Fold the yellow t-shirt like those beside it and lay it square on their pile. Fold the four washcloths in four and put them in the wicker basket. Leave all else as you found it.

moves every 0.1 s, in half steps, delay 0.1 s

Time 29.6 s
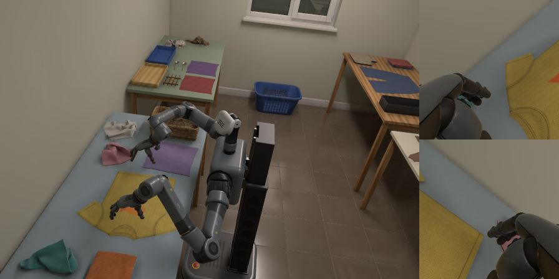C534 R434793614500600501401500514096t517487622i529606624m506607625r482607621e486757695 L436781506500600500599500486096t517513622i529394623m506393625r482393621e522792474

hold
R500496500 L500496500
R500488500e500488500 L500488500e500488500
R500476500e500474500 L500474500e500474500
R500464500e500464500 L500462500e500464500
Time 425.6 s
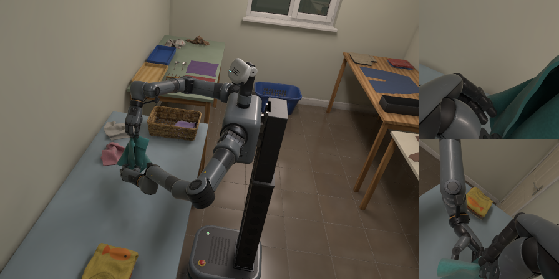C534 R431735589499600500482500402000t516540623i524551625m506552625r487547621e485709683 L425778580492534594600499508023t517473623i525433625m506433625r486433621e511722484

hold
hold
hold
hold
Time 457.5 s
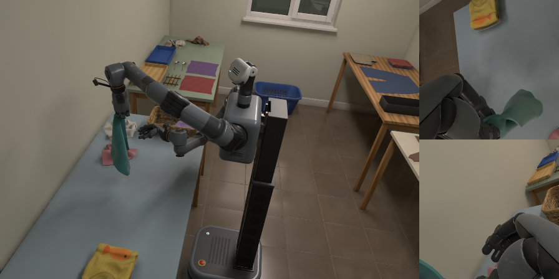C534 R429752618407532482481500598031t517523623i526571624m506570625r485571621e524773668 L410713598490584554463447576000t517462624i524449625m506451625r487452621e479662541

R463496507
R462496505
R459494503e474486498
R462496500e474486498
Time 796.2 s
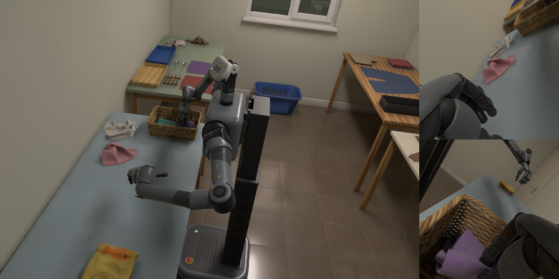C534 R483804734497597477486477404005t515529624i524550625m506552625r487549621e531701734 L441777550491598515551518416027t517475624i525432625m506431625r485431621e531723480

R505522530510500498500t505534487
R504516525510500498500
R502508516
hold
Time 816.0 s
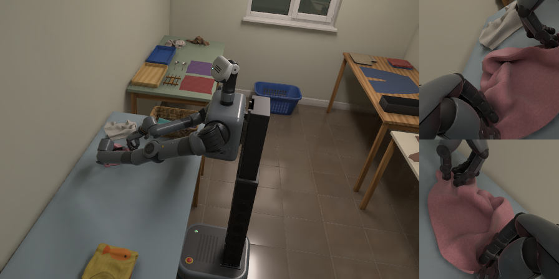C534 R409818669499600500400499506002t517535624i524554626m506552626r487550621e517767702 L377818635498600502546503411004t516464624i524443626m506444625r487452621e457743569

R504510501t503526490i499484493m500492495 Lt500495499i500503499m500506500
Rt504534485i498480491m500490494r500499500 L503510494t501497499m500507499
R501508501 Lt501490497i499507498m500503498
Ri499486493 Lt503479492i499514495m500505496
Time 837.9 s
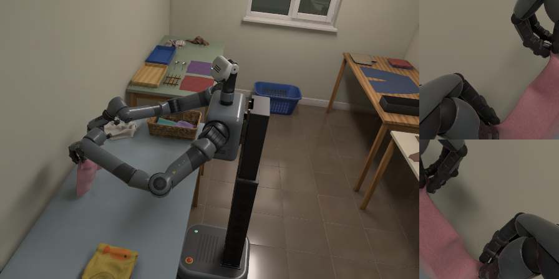C534 R377757604491600498403491476000t516539624i524555624m506555626r487548621e469738670 L371757563491599505588511453000t515463624i524448626m506444625r487452621e470738508

hold
hold
hold
hold
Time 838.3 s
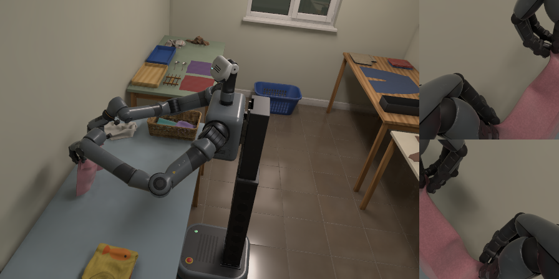C534 R377757604491600498403491476000t516539624i524555624m506555626r487548621e469738670 L371757563491599505588511453000t515463624i524448626m506444625r487452621e470738508

hold
hold
hold
hold
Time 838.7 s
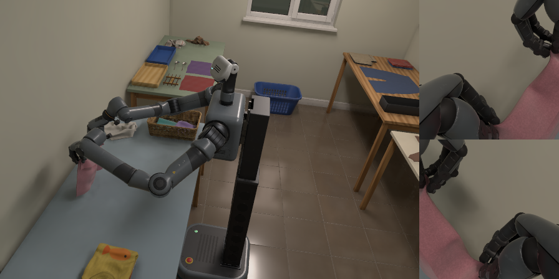C534 R377757604491600498403491476000t516539624i524555624m506555626r487548621e469738670 L371757563491599505588511453000t515463624i524448626m506444625r487452621e470738508

hold
R507510498 L506510500499500499500
R516522498501500499500 L513522495496500499500e510514498
R523530499 L520530494494500497500e516522498
R527532498503500497500 L527532495496500496500e518526498
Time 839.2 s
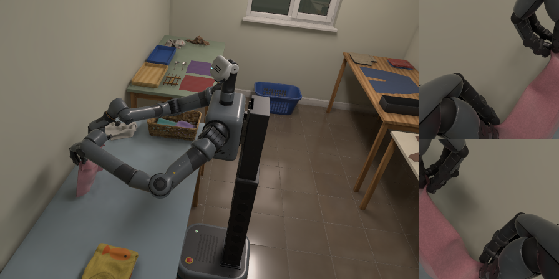C534 R379760603492600499403492476000t516539624i524555624m506555626r487548621e470741671 L373760563491600503588509453000t515463624i524448626m506444625r487452621e472741508

R534536496501500496500 L532532495496500496500e523528497
R539536493501500496500 L537534493496500496500e528532496
R545536493500500494500 L544536495497500494500e534536499
R551536493500500494500 L551536493498500493500e541540497
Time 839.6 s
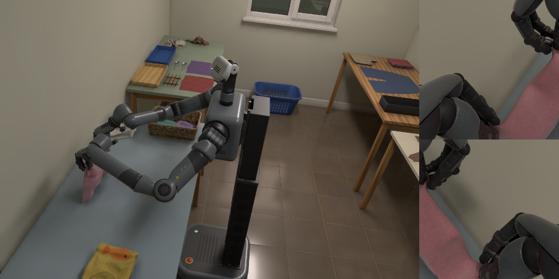C534 R387768602494600500403495476000t516539624i524555624m506555626r487548621e474746673 L380768561495600500588505453000t515463624i524448625m506444625r487452621e478748507

R556538493500500492500 L556536493498500493500e545540496
R559538490500500492500 L559538490500500492500e547536494
R561538491500500489500 L561538491500500489500e544532497
R561540491498500484500 L561540491498500484500e538528500
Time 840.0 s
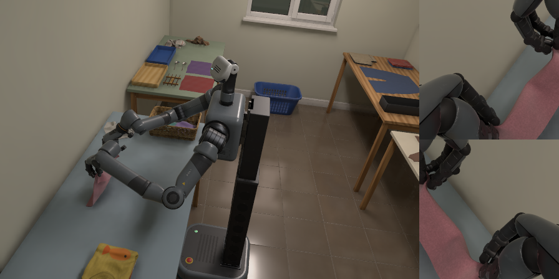C534 R399776601500600499403500476000t516539624i524555624m506554626r487548621e479753675 L393776559500600500588500453000t515463624i524448625m506444625r487452621e488756506

R561540491497500480500 L561540491497502480500e533524503
R562540490497500477500 L561540491495502479500e531522505
R559538490498500479500 L561540491495500479500e531520505
R559540490498500479500 L559540490497500477500e530518503
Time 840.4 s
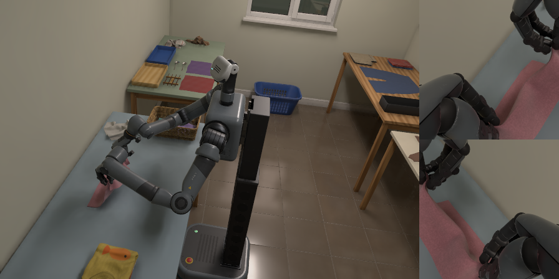C534 R413785599514599497404513476000t516539624i524555624m506555626r487548621e484758676 L406785558513599498587487453000t515463624i524448625m506444625r487452621e495761507

R559540490497500477500 L558540491498500476500e526516505
R558540491496500475500 L555540494496500475500e520516508
R554538493496500475500 L551538493496500475500e517514508
R549538492495500476500 L549538492495500476500e516512507
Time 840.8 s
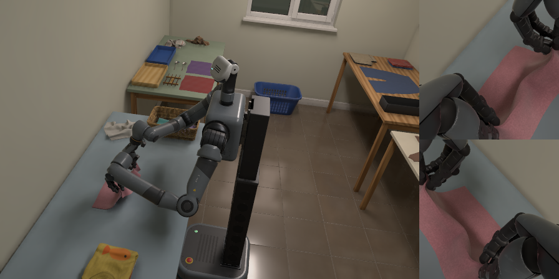C534 R426793597531595495407529476000t516539624i524555624m506555626r487548621e489763675 L419793556531595496584471453000t515463624i524448625m506445624r487452621e501764508

R546534492497500477500 L548534493497500477500e516510507
R545530493498500479500 L547532494498500479500e516510507
R541526495498500482500 L541526495498500482500e514508505
R538524495497500483500 L537524496497502483500e513506504
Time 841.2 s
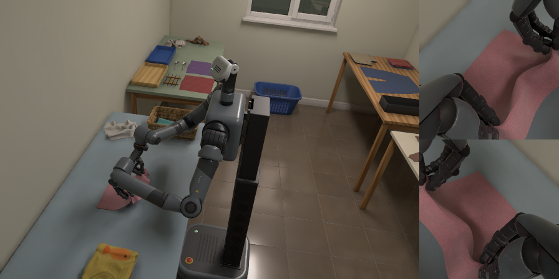C534 R436800595546589493413543475000t516538624i524555624m506554626r487548621e493766674 L430801554545589494578457454000t515463624i524448625m506445624r487452621e505766509

R532520495497500486500 L531520496497502486500e510504504
R525516496498500487500 L525516496497500489500e510504501
R516508498 L516510498498500493500e506504500
hold
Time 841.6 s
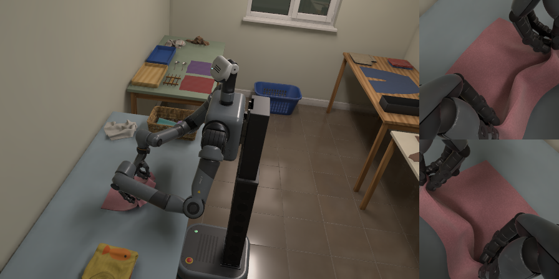C534 R443804594554584491418550474000t517539624i524555624m506554626r487548621e495768674 L437804553554584492573449455000t514463624i524448625m506445624r487452621e507767510

L500500500
hold
hold
hold
R501504501500498506500 L501504499502500504500
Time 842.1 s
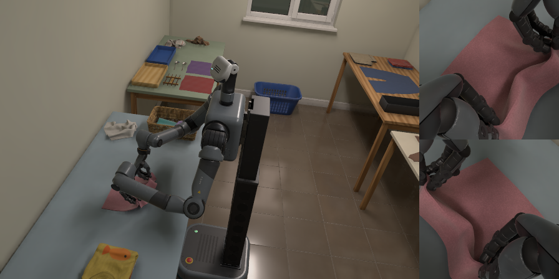C534 R443804594554584491418551474000t517539624i524555624m506554626r487548621e495768674 L437805553554584492573449455000t514463624i524448625m506445624r487452621e507767510

R500510503500494511500 L503508497502502510500
R502514504499492516500 L503512497503504514500
R503516506499492518500 L503514497506504517500
R504518504499492521500 L501516496506504520500
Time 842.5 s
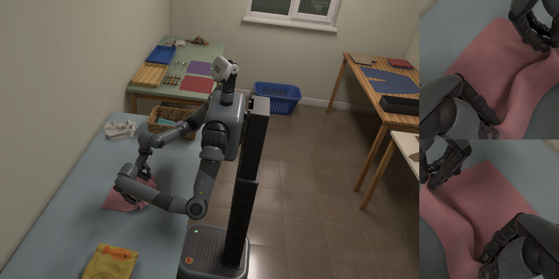C534 R443807595547588493415543470000t517539624i524555624m506554626r487548621e498769677 L437807553547588493576455452000t514463624i524448625m506445624r487452621e512768509

R504518504499492521500 L503516494506506522500
R504516504501490523500 L504516496506506522500
R504518504499488524500 L506516497505506524500
R504516501501488525500 L504514498505506524500
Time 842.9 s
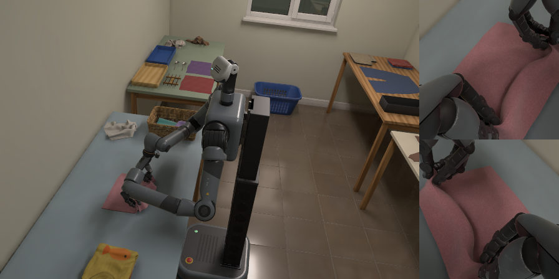C534 R443811596532595496411529464000t517539624i524555624m506554626r487548621e502770682 L437811552532595495580470447000t514463624i524448625m506444625r487452621e522769508

R504516501502488524500 L503514497505508524500
R504514501501488523500 L503514497505508524500t506467485
R503514503501488523500 L503512497505506524500
R504510501502490521500 L503510497505504521500
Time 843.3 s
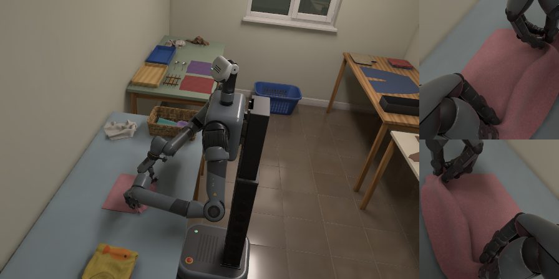C534 R443814596515599499411513456000t517539624i524555624m506554626r487548621e506771686 L437814552515599497580487442000t514462624i524448625m506444625r487452621e532769509

R504510501501492520500 L503508497503504517500
R503508500499492516500 L504506498502504516500
R501506501500494511500 L503506500502504513500
R501504501500496506500
